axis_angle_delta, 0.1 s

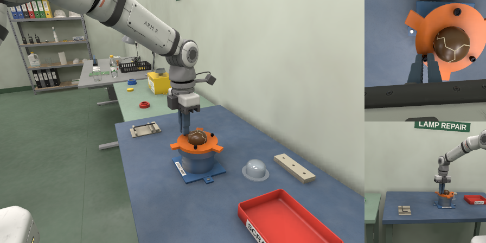R 594 240 116, -1 0 -100, 10 -100 0, 8. Camera 385 -311 419, 31 85 -42, 93 -36 -4

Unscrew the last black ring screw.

position: 0.0 0.0 0.0; rotation: 0.00 0.00 1.00 4.9; gripper: 0.0
